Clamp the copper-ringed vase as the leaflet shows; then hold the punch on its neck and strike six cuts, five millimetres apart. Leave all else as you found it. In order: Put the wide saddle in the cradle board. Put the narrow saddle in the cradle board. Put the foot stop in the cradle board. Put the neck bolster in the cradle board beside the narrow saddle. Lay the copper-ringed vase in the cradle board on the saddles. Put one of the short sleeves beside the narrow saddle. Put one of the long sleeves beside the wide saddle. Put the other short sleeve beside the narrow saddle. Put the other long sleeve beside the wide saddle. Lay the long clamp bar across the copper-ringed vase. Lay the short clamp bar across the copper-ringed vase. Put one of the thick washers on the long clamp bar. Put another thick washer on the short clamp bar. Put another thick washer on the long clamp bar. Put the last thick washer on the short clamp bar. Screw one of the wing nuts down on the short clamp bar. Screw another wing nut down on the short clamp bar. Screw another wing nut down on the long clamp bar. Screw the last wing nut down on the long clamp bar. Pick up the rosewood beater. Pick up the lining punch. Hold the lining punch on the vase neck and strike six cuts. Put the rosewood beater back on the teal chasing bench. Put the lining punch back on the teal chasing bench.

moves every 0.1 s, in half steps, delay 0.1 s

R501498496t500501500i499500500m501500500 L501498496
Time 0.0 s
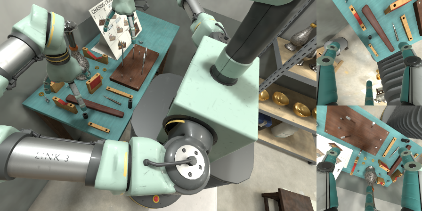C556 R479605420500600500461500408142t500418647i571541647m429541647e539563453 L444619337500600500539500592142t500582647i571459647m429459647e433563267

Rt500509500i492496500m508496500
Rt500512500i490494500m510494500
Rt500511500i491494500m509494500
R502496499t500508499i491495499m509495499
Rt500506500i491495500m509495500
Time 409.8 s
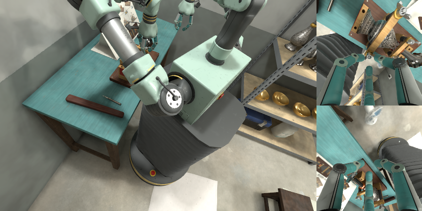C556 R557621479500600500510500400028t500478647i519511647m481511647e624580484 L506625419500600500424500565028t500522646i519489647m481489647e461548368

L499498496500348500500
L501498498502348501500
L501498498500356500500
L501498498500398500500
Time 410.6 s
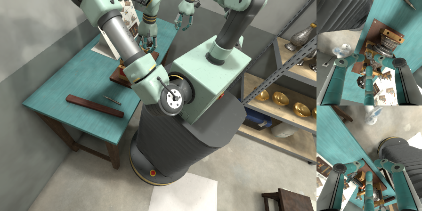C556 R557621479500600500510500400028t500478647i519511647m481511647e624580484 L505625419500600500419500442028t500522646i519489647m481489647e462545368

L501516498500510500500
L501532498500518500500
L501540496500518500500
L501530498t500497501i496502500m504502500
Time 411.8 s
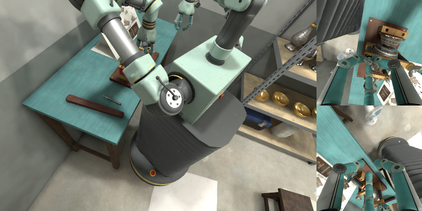C556 R557621479500600500510500400028t500478647i519511647m481511647e624580484 L505632419500600500407500464015t500514647i514490648m487492648e461549370

L501498496500638500500t500489494i487512491m513507492
L499498496500646500500i490511494
L499496496500648500500m512505494e499502502
L499496496500648500500i491512494
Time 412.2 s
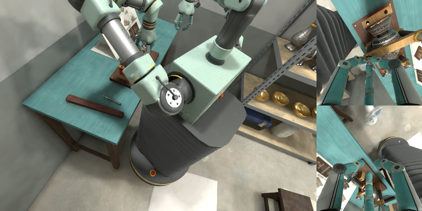C556 R557621479500600500510500400028t500478647i519511647m481511647e624580484 L506632419500600500408500539011t500513646i510491646m488494646e461550370

L499498496500646500500t500488494i489513492m514506492
L499498496500646500500t500487494i488514491m516508491
L499498498500648500500t500486493i486516490m517508490
L499498498500648500500
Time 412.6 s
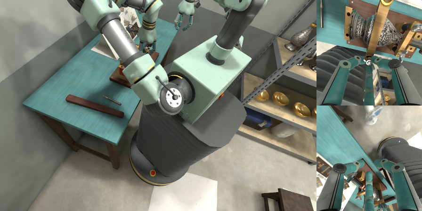C556 R557621479500600500510500400028t500478647i519511647m481511647e624580484 L506632419500600500469500595011t500514646i510491646m489494646e460550370

L499498498500648500500
L501498498500648500500i487516489
L501498498500648500500
L501498498500648500500
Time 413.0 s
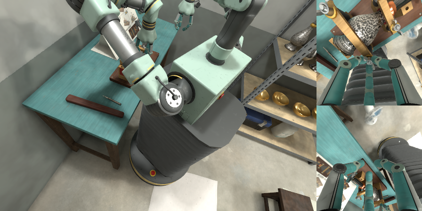C556 R557621479500600500510500400028t500478647i519511647m481511647e624580484 L505632419500600500552500586011t500514646i510492646m489494646e460551370

L501498498500648500500
L501498498500648500500
L501498498500648500500i488517490
L501498498500648500500e502500501
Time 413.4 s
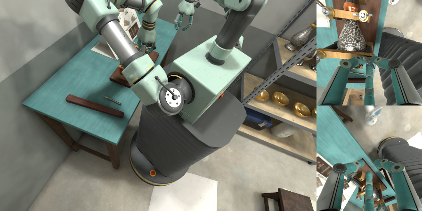C556 R557621479500600500510500400028t500478647i519511647m481511647e624580484 L505632419500600500599500517011t500514646i510492646m489494646e460552370

L501498498500648500500
L502498499500648500500
L503498497500648500500
L503498497500648500500i488518489m516507491
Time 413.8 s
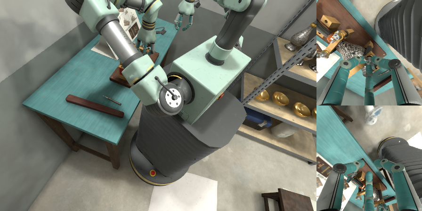C556 R557621479500600500510500400028t500478647i519511647m481511647e624581484 L505632419500600500577500436011t500514646i511492646m489494646e460552370

L503498497500648500500
L503498497500640500500
L501498496500600500500
L502498494500554500500
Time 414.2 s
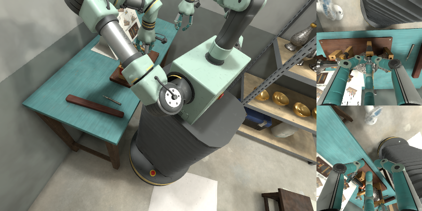C556 R557621479500600500510500400028t500478647i519511647m481511647e624581484 L505632420500600500504500400011t500514647i511493646m490494646e459552370

hold
Lt500485492m514507492
hold
Lt500488494i488510492m511506494
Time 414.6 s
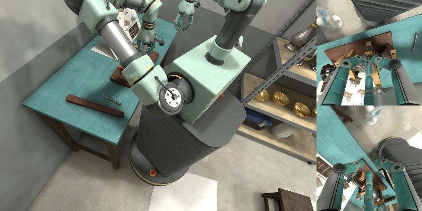C556 R557621479500600500510500400028t500478647i519511647m481511647e624581484 L505632419500600500490501401011t500514646i511493646m490493646e459552370

L502492494t500496498i497505498m504502498
L502484494t500501500i501500500m499500500
L501468496t500502500i502500500m499499500
L501454496500498500500t500503500i503500499m498499499
L501460496500486500500t500505500i504499499m497499499
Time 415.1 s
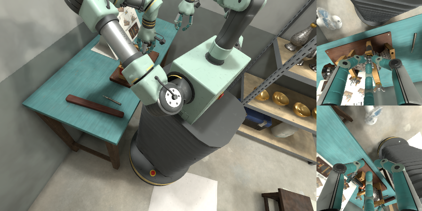C556 R557621479500600500510500400028t500478647i519511647m481511647e624581484 L505630419500600500490500401015t500515647i513491647m488492647e459551370

L501476496500468500500t500506500i507498500m494497500
L501492498500428500500i505498500m494498500e506492502
L499498498500390500500m496498501e506492502
L499498498500362500500
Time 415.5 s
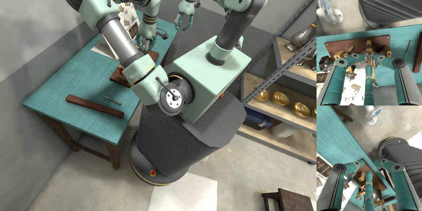C556 R557621479500600500510500400028t500478647i519511647m481511647e624580484 L506626419500600500514500401026t500522647i519489646m483490646e460549368

L501498496500352500500m499500500
L501498496500350500500m499500500
L501498496500350500500
L499498498500350500500
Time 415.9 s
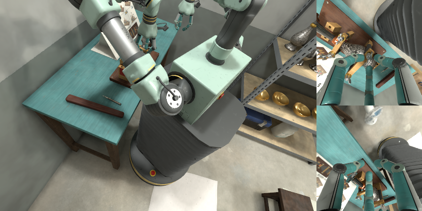C556 R557621479500600500510500400028t500478647i519511647m481511647e624580484 L506626419500600500584500445028t500522647i519489646m481489646e461547368

L501498498500348500500e506492500
L501498498502348501500
L501496496502348501500
L501498496500350500500
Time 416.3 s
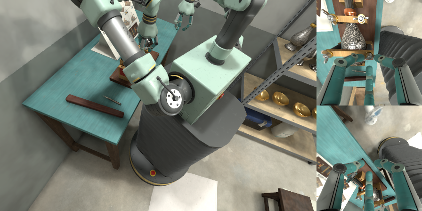C556 R557621479500600500510500400028t500478647i519511647m481511647e624580484 L505626420500600500595500530028t500522647i519489646m481489647e462546368

L499498496500350500500
L499498498500350500500
L501498498502350501500e511488499
L501498496502348501500
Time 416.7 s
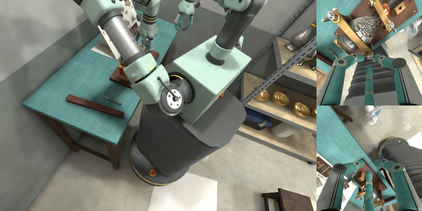C556 R557621479500600500510500400028t500478647i519511647m481511647e624580484 L505626419500600500539500592028t500522647i519489646m481489647e463545368

L501498496500348500500
L501496496500348500500
L501496496500350500500
L499498498500350500500e515482500
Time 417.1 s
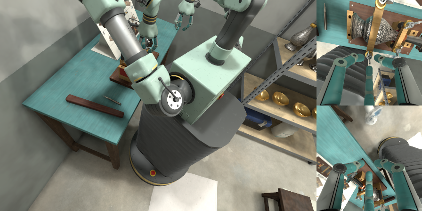C556 R557621479500600500510500400028t500478647i519511647m481511647e624581484 L506626419500600500453500588028t500522647i519489646m481489647e465542367

L499498496500350500500
L501498496500348500500
L501498496502348501500
L501498498502350501500
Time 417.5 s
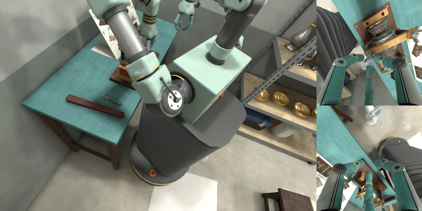C556 R557621479500600500510500400028t500478647i519511647m481511647e624580484 L506626419500600500402500521028t500522647i519489646m481489647e468539367

L499498498500358500500
L501498498500398500500
L499498496500444500500
hold
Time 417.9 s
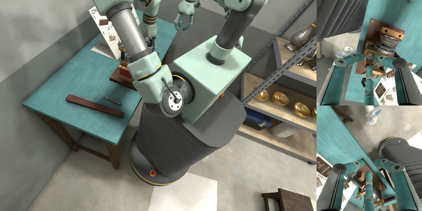C556 R557621479500600500510500400028t500478647i519511647m481511647e624580484 L505626419500600500414500449028t500522647i519489646m481489647e471536366

hold
hold
L501516496500512500500
L502532499500520500500
L503538497500520500500
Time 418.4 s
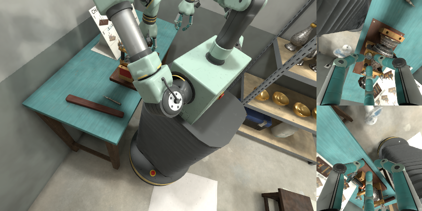C556 R557621479500600500510500400028t500478647i519511647m481511647e624580484 L505626419500600500416500446028t500522647i519489646m481489647e471536366

L501530498t500496500i497502500m503502500
Lt500495500i496502500m504502500
L499506498500502500500t500495500m504502500
Lt500495500i496502500m504502500
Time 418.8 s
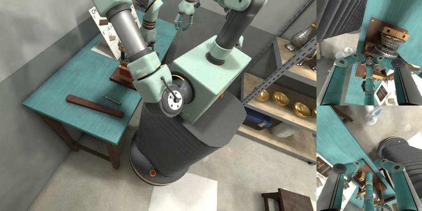C556 R557621479500600500510500400028t500478647i519511647m481511647e624580484 L506632419500600500411500454023t500519647i517490646m483490647e470539369

L501498498500506500500t500495500i496502500m504503500
L501498498502524501500t500494500i496502500m504503500
L501498498502546499500t500494499i496502500m501500500
L501498498501582498500t500493499i501500500
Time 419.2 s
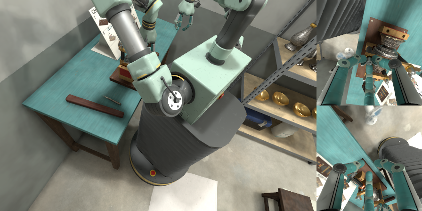C556 R557621479500600500510500400028t500478647i519511647m481511647e624580484 L505632419500600500409499458016t500515648i514492647m486492647e470539369

L502500499500612500500t500492498m500500499
L502500499500634500500t500492498
L504500499500642500500t500494497i496502498m505503497
L505498497500644500500t500489494i488506494m512507494
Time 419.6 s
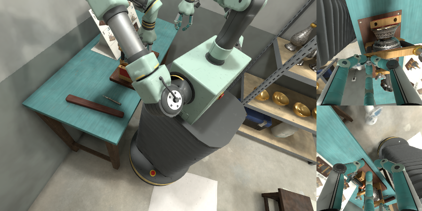C556 R557621479500600500510500400028t500478647i519511647m481511647e624580484 L505632419500600500401500512015t500513648i514492647m486491647e467541369

L505498497500644500500t500485491i483509490m518511490e490516506
L505498497500644500500t500483491i482509490m518511489
L504498495500644500500
L504498495500644500500m517510490
